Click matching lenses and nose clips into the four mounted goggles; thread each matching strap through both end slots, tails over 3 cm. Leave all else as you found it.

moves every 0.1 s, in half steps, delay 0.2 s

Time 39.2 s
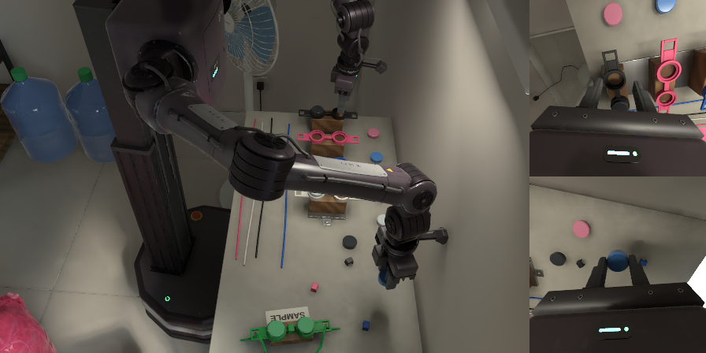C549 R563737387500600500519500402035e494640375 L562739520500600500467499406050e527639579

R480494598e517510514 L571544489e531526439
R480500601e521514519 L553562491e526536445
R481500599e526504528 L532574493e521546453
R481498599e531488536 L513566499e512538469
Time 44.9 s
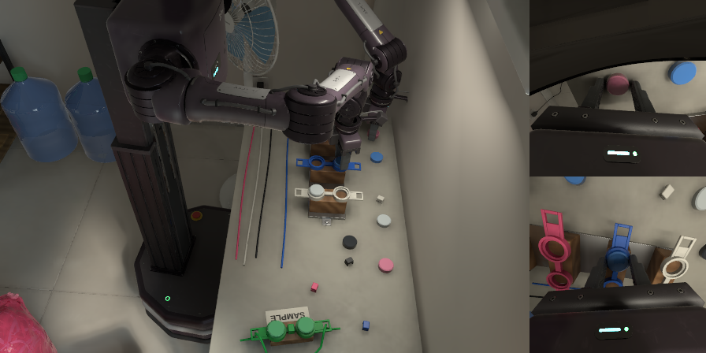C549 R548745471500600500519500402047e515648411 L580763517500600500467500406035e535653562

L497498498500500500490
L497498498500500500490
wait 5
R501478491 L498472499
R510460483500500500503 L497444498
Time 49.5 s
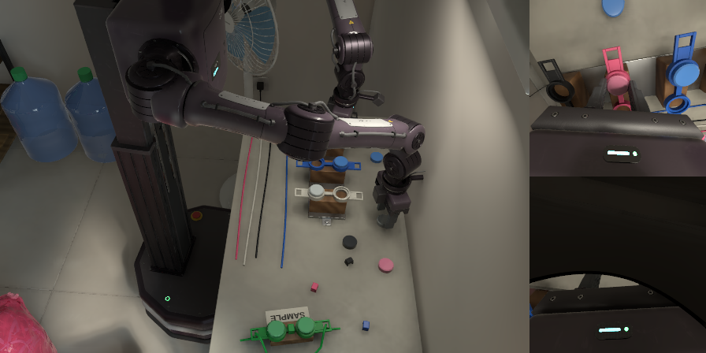C549 R575760434500600500519500402050e514655408 L550746497500600500467500406035e535645562

R497512498
hold
hold
R496498499500500500460 L498496499500498500512
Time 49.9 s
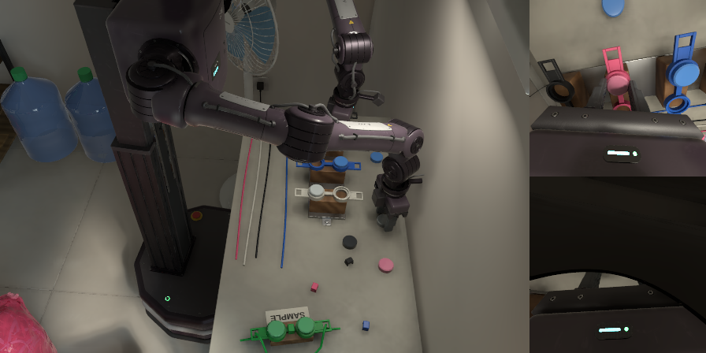C549 R575763434500600500519500402050e514657408 L550746497500600500467500406035e535645562

R496498499500500500460
R496498499500500500460
hold
hold
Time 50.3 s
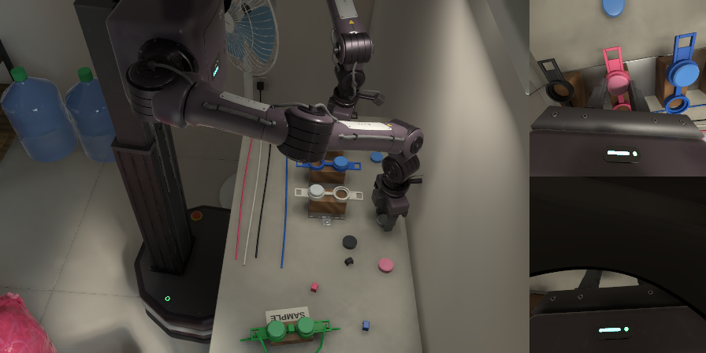C549 R575762434500600500519500402050e514657408 L550746497500600499468499405045e535645562

R498500499500500500460
hold
hold
hold
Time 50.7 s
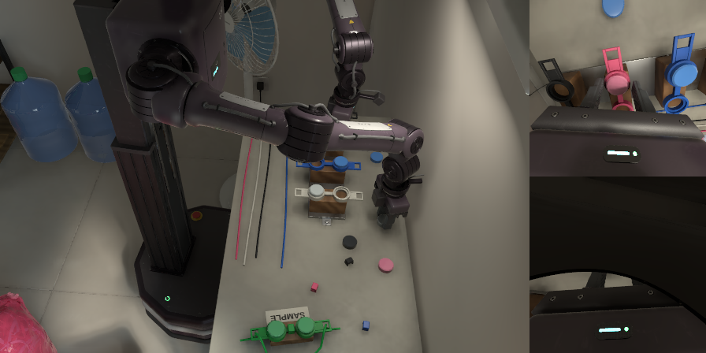C549 R575762434500600500519500402035e514657409 L550745497500600500468500405047e535645562

hold
R496476499 L498476499
R494450501 L506458499500502500503
R490426503e498454482 L533464494500512500500e504476488
R479416505e495446477 L565482487500520500500e508482464
R466416510e487448466 L583494483500526500500
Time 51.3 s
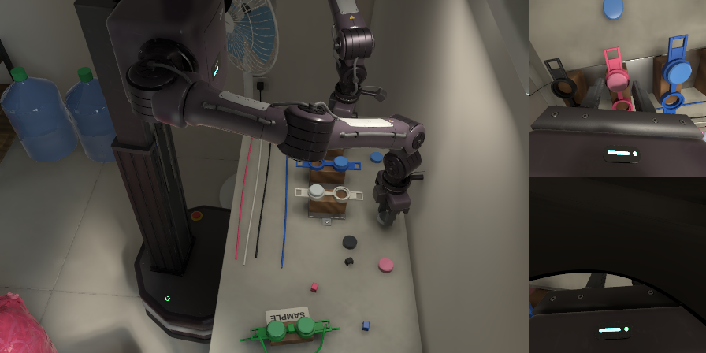C549 R575755434500600500519500402035e513651405 L552740497500600500466500406047e534641562

R450428516e482456463 L585506484501528498500
R429452524e481472462 L575526484501528498500
R416476532e481486465 L561546487500528500500
R411500532e485500472 L542566493498526499500
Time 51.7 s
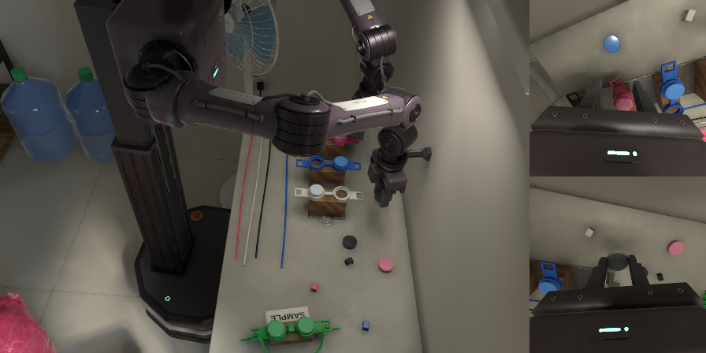C549 R564738438500600500519500402035e509641396 L572742493500600500446500416050e537641551

R420514529 L524574497500522497500
R443526521 L509564501501516498500
R469530512 L499548502500510500500
R487522505 L497524500498506499500
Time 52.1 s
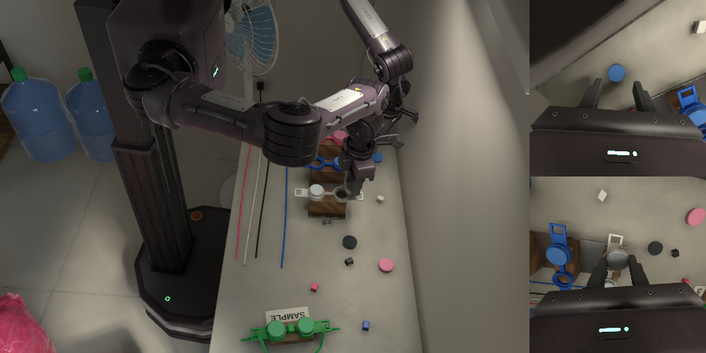C549 R548740444500600499519499402035e506642391 L579756492500600500432500427050e538649542

L497506500
hold
R497498500
hold
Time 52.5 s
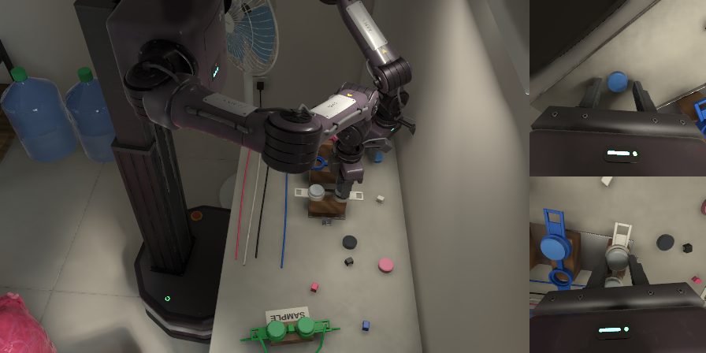C549 R546743445500600500519500402035e506644391 L579760491500600500430500428050e538651542

R497500500
R497502500501502498500
R497506500
R498510499500500500500
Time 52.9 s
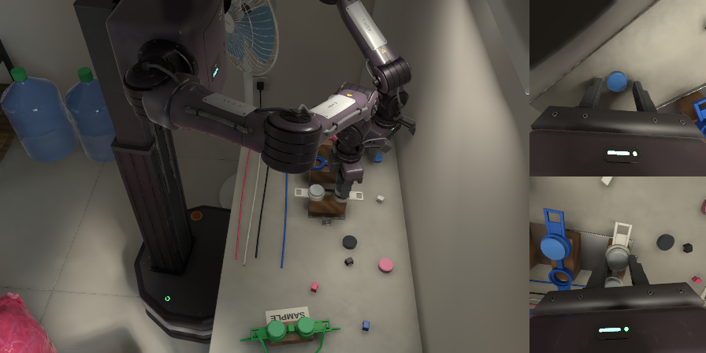C549 R546743445500600500518500402035e506644390 L579760491500600500430500428050e538651542

R498512499
R497512500
R497516500
R497522500
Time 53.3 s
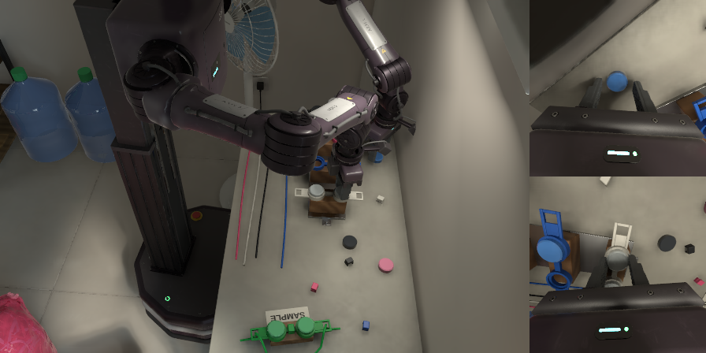C549 R546745445500600500518500402035e506645391 L579759492500600500430500428050e538651542

R497524500
hold
hold
R497528500
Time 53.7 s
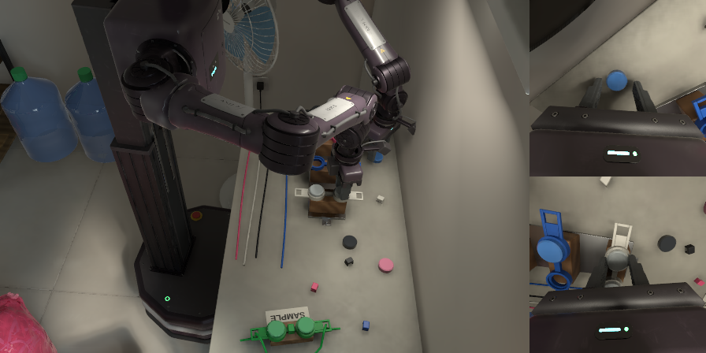C549 R546745445501600500518500402035e507645391 L578759492500600500430500428050e538651541

R497530500
hold
R496526499
hold
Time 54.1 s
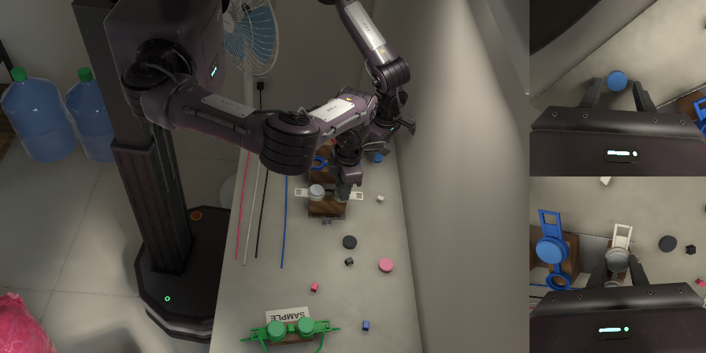C549 R546746445501600500518500402035e507646391 L578759492500600500430500428050e538651541

hold
R496526499
R496530499
hold
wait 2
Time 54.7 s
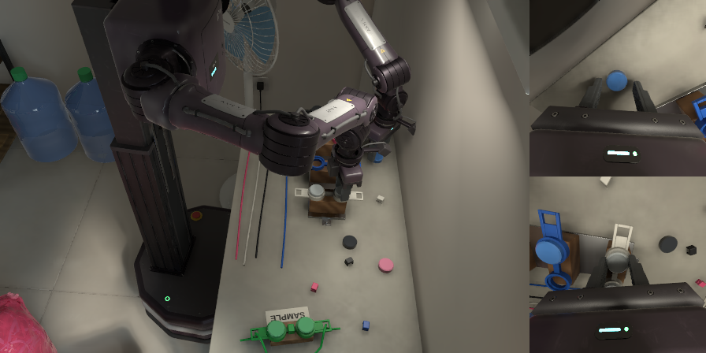C549 R546746445501600500518500402035e507646391 L578759492500600500430500428050e538651541

R496534499
R496538499
hold
hold
hold
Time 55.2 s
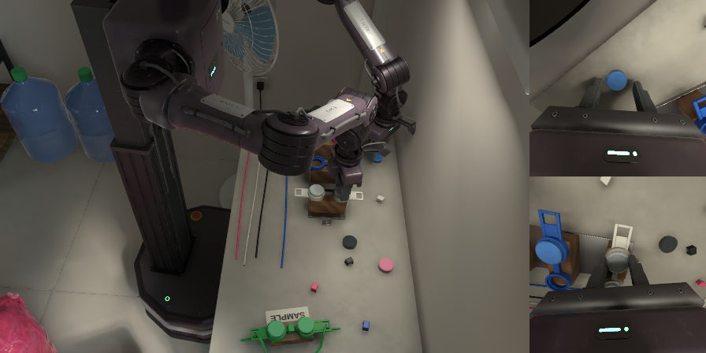C549 R546746445501600500518500402035e507646391 L578759492500600500430500428050e538651541

R496540499
R496542499
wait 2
R496526499
R496508499e502494504
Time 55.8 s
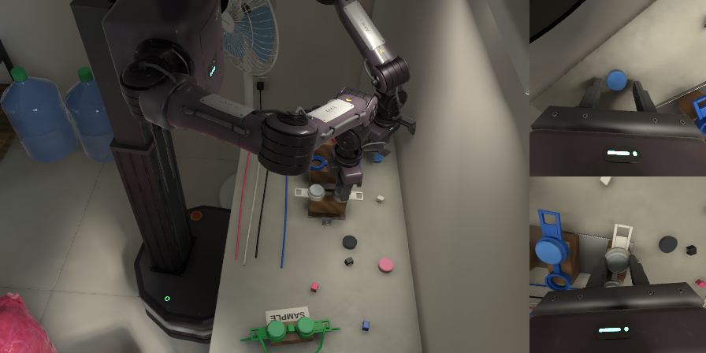C549 R546746445501600500518500402035e507646391 L578759492500600500430500428050e538651541

R496490499e500488503
R497476500
R496476502
R493488503
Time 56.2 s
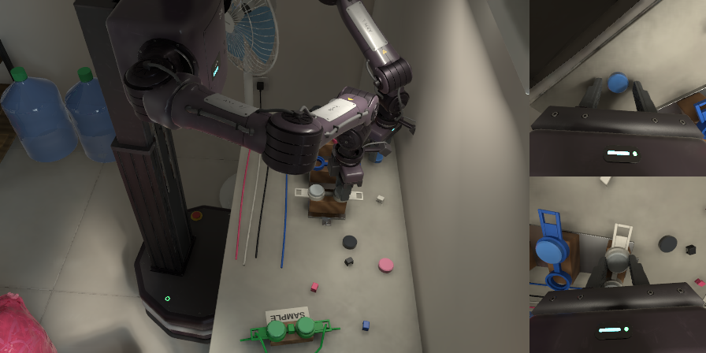C549 R547743445500600500518500402035e507644391 L579760491500600500430500428050e538651542

hold
hold
hold
hold
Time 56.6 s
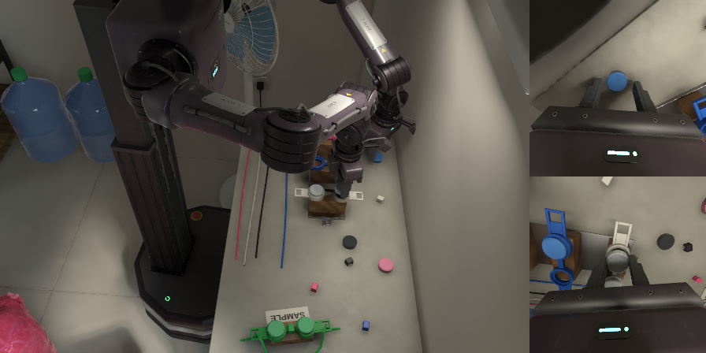C549 R546743445500600500518500402035e506643390 L579759491500600500430500428050e538651542

hold
R497502500
hold
hold
L499500502
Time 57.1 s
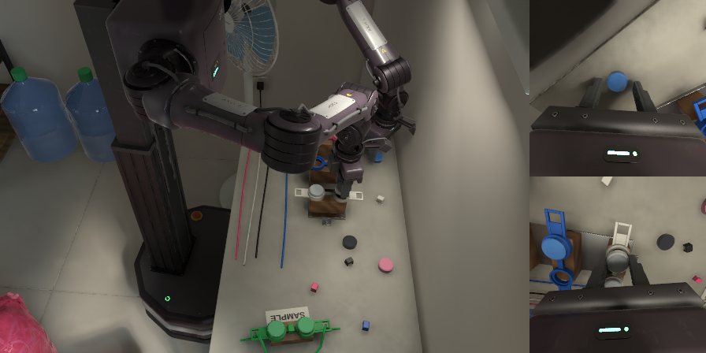C549 R546743445500600500518500402035e506643390 L579759491500600500430500428050e538651542

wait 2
R496500499
R496504499
R497508500
R497512500
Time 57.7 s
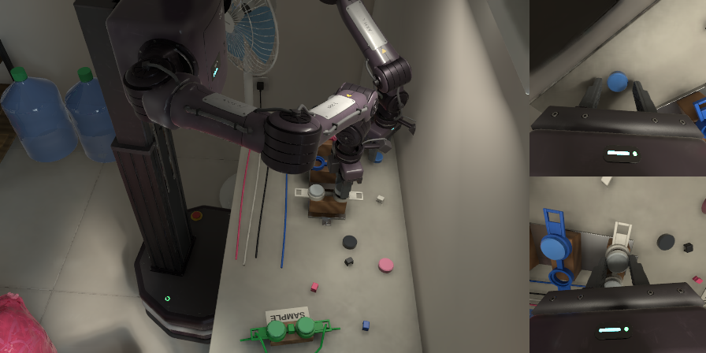C549 R546744445500600500518500402035e506644390 L579759492500600500430500428050e538651542

R497514500
R497514500
R494516501
R496516499
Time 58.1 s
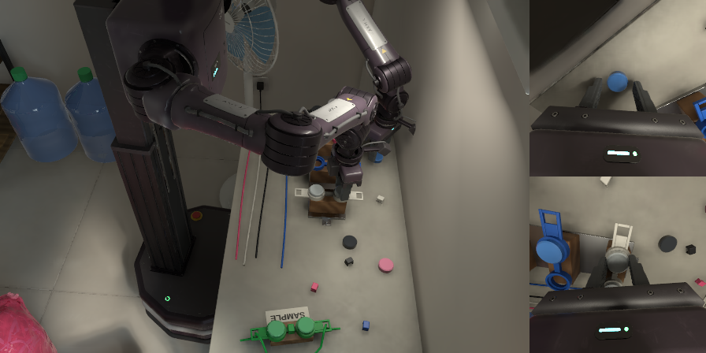C549 R546746445500600500518500402035e507645391 L579759492500600500430500428050e538651542

hold
hold
R496520499
R496524499
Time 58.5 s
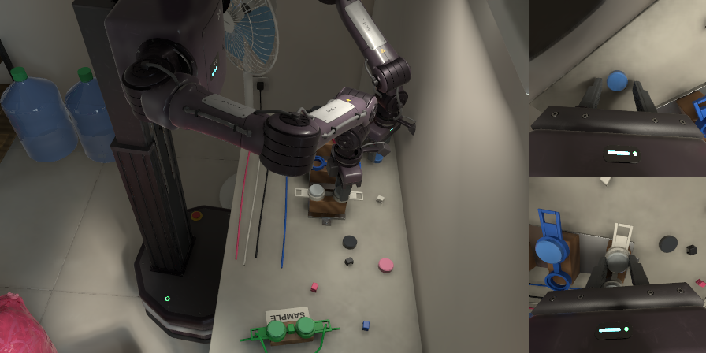C549 R546746445501600500519500402035e507645391 L579759492500600500430500428050e538651541

hold
hold
hold
R496528499
R496532499
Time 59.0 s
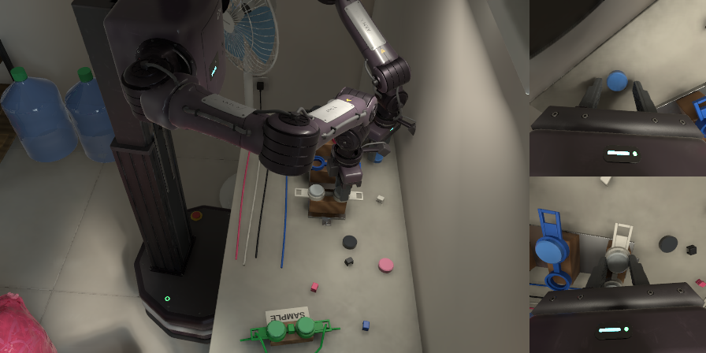C549 R546746445501600500519500402035e507646391 L579759492500600500430500428050e538651541

hold
hold
hold
R496536499
R496540499
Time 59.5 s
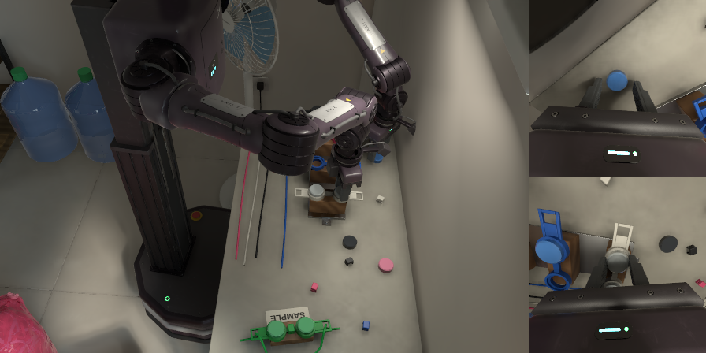C549 R546746445501600500519500402035e507646391 L578759492500600500430500428050e538651541

hold
hold
hold
R496542499
hold
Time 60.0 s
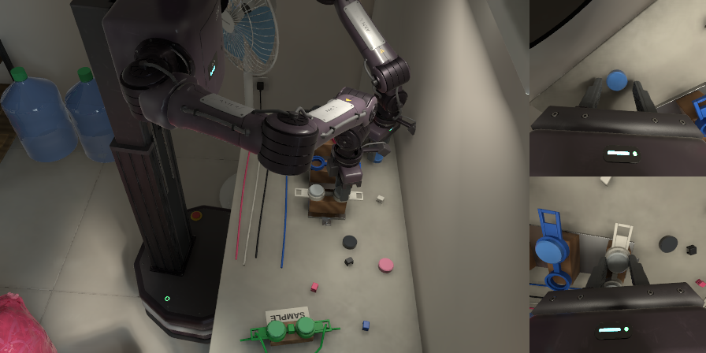C549 R546746445501600500519500402035e507646391 L578759492500600500430500428050e538651541

hold
R496524499
R496508499
R497490500
R499476502e500482503
R498476503
hold
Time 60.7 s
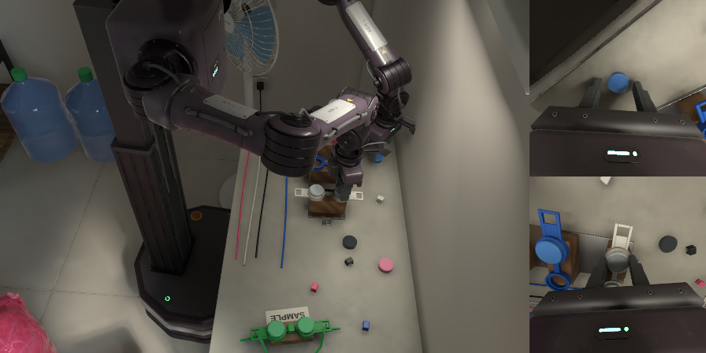C549 R547744445500600500518500402035e507644391 L580760492500600500430500428050e538651542

hold
hold
R498502499
R495504497
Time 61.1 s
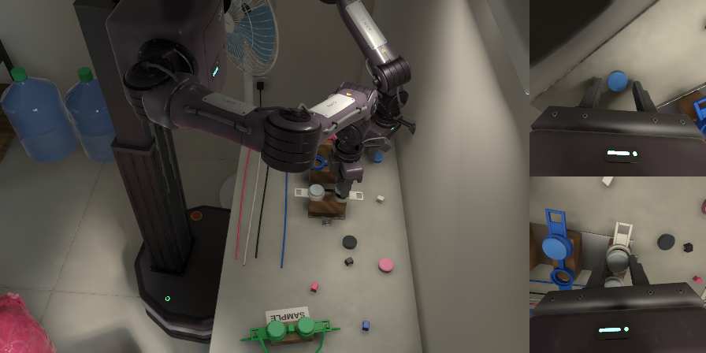C549 R546743445500600500518500402035e506643391 L579759492500600500430500428050e538651542

R495508497
R497512500
R497514500
R497514500
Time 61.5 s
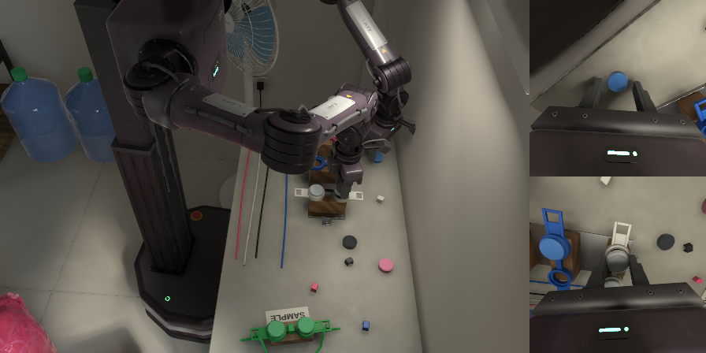C549 R546744445500600500518500402035e506644390 L579759492500600500430500428050e538651542

R498514499
R498520499
hold
hold
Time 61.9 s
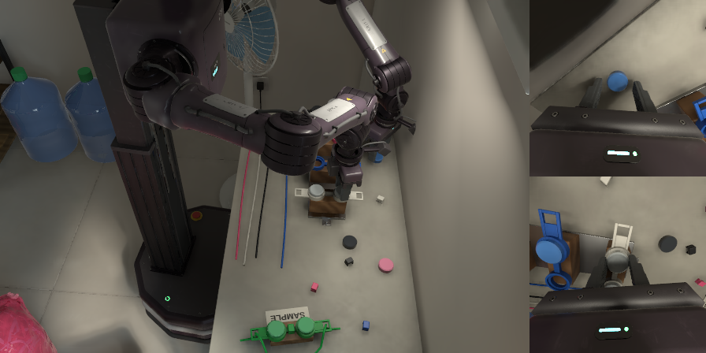C549 R546746445500600500519500402035e506645390 L579759492500600500430500428050e538651542

hold
R496520499
R496524499
hold
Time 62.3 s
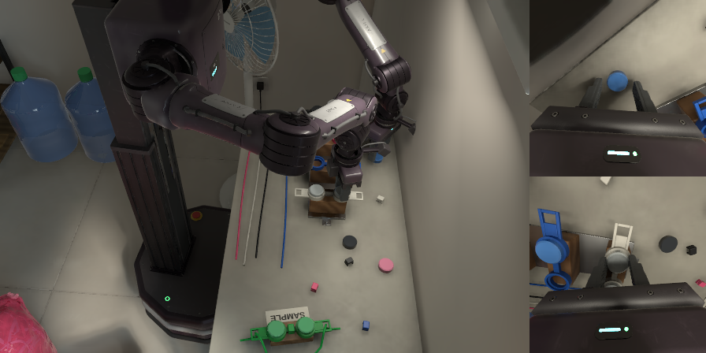C549 R546746445501600500519500402035e507645391 L579759492500600500430500428050e538651541

hold
hold
R497528498
R497532498
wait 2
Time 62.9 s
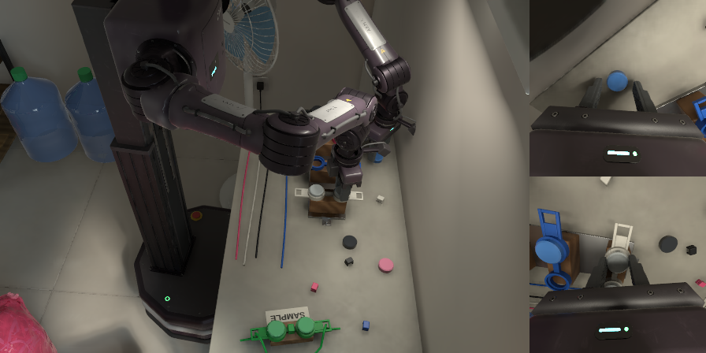C549 R546746445501600500519500402035e507646391 L579759492500600500430500428050e538651541

hold
R496536499
R496540499
hold
hold
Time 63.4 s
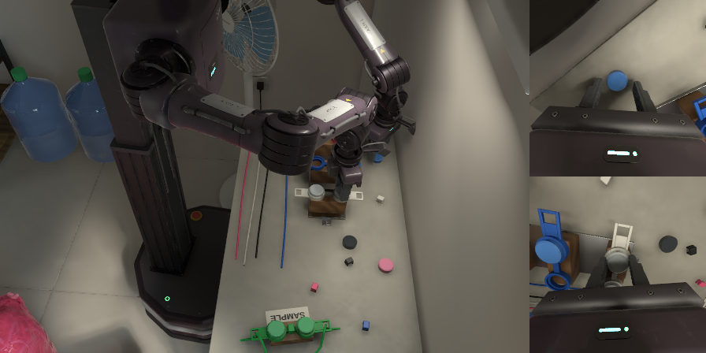C549 R546746445501600500519500402035e507646391 L578759492500600500430500428050e538651541

R497542498
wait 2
R496532499
R496520499
R496510499
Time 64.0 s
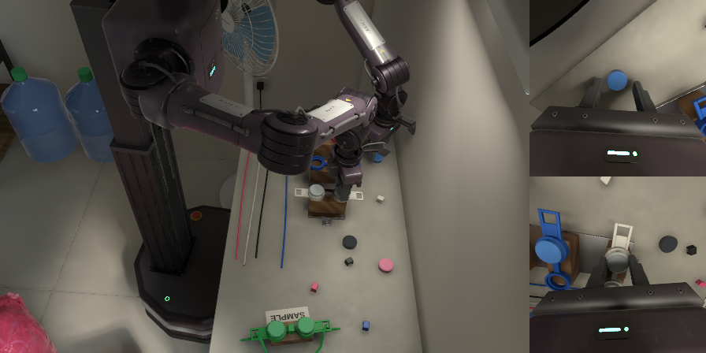C549 R546746445501600500519500402035e507646391 L578759492500600500430500428050e538652541

R496500499500500500510
R496498499500500500508
hold
hold
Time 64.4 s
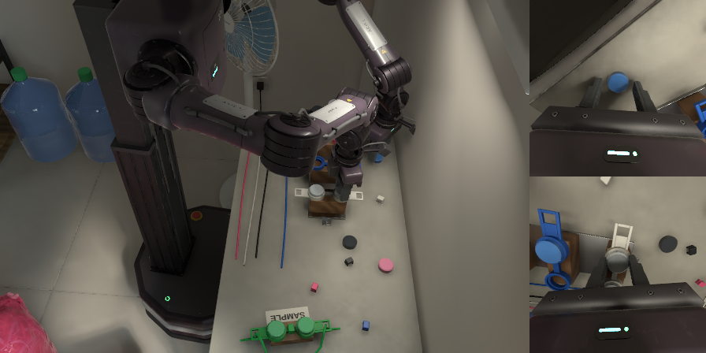C549 R546746445500600500519500402035e506646390 L579760492500600500430500428050e538651542

hold
R499496502
R502492501498500499460
R502494501498500499460
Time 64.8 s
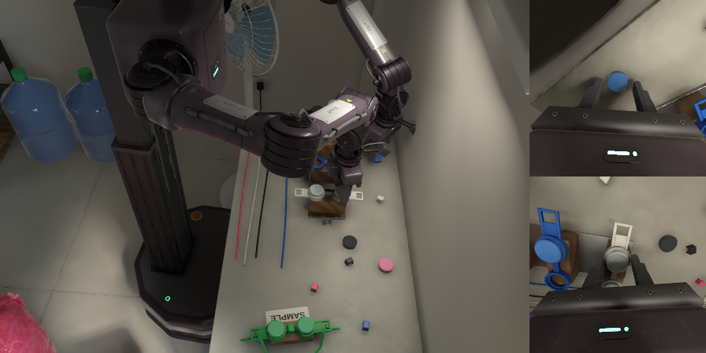C549 R546746445500600500519500402043e506646390 L579759491500600500430500428050e538651542

R500498500500500500490
R500498500500500500490
R500498500500500500490
hold
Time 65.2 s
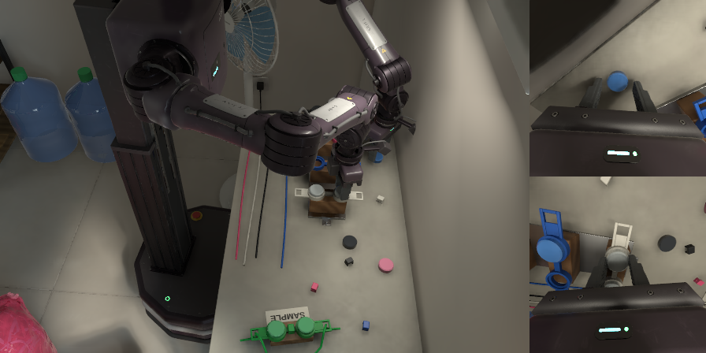C549 R546745445500600500519500402035e507645391 L579759492500600500430500428050e538651542

hold
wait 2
R497506500
R497510500
R498516499
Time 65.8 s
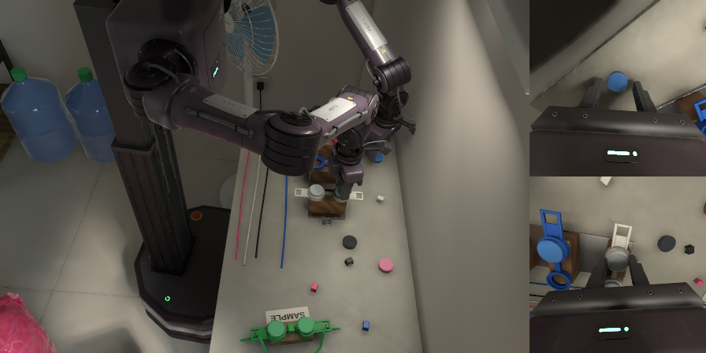C549 R546745445500600500519500402035e507645391 L579759492500600500430500428050e538651542

R500518500e506502509
R500520500e504506505
Re503510502
hold
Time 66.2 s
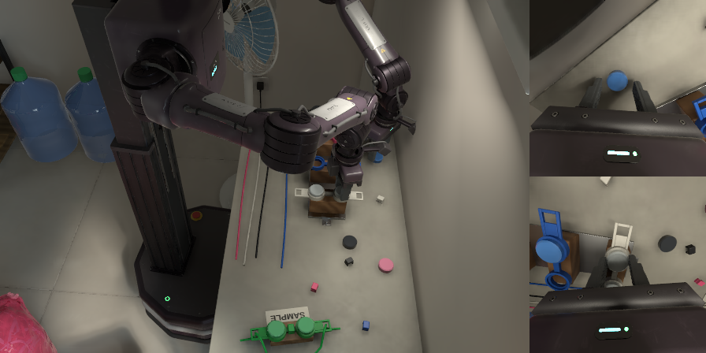C549 R546746445500600500519500402035e507645391 L578760492500600500430500428050e538651541

hold
R498524499
R498526499
hold
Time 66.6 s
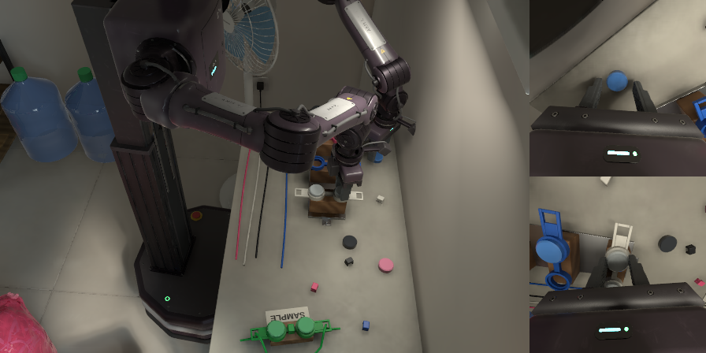C549 R546746445500600500519500402035e507645391 L578759492500600500430500428050e538651541

hold
R498530499
R498534499
hold
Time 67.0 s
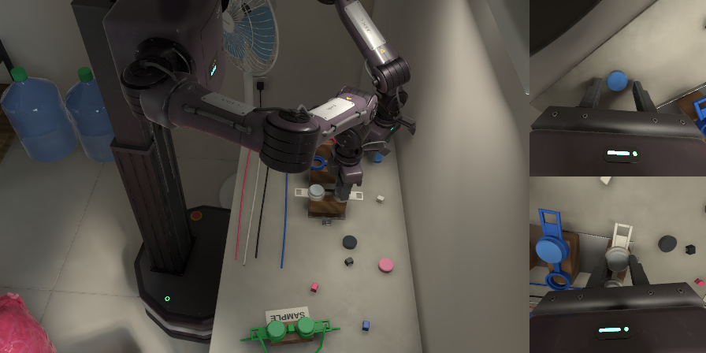C549 R546746445500600500519500402035e507645391 L579759492500600500430500428050e538651541

R500532500
hold
hold
R500522500
R500512500
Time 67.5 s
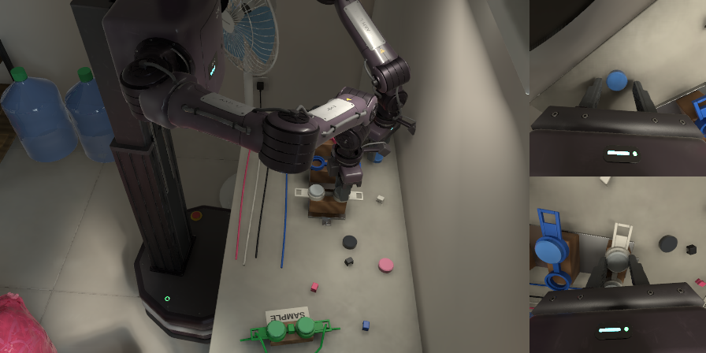C549 R546746445500600500519500402035e507645392 L578759492500600500430500428050e538651541

R500504500
R500498500
R500496500
hold
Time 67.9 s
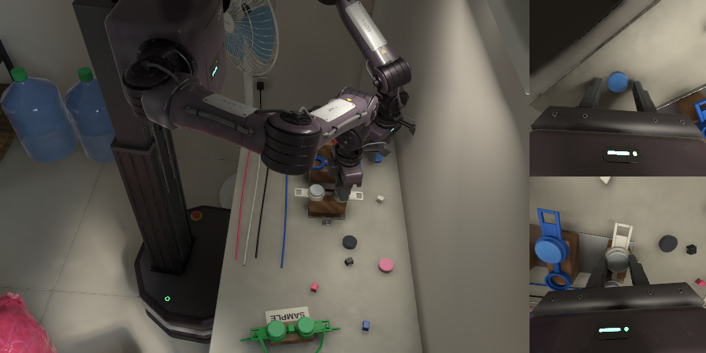C549 R546746445500600500519500402035e507645391 L579760492500600500430500428050e538651541

hold
hold
L496506502
L496512502
L496514502
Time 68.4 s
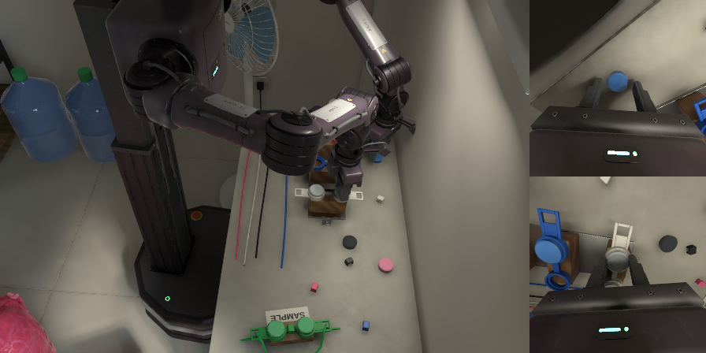C549 R546746445500600500519500402035e507645391 L579760492500600500430500428050e538651542

L497512500
hold
hold
R500496500501500498512 L497500500500500500460
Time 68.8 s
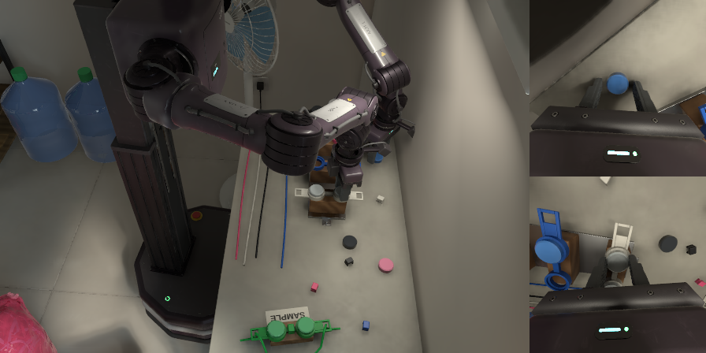C549 R546746445500600500519500402035e507645391 L579762492500600500430500428050e538653541

L497500500500500500460
L497498500500500500460
hold
R498498499500500500500 L499498502500500500460
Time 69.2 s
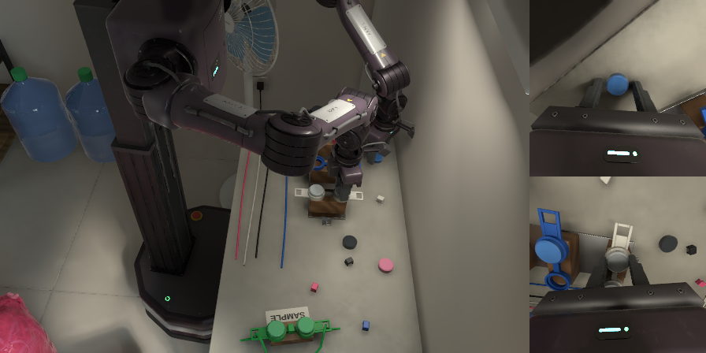C549 R546746445500600500519500402042e507645391 L579763492500600500430500428040e538653541

hold
L496500502
hold
hold
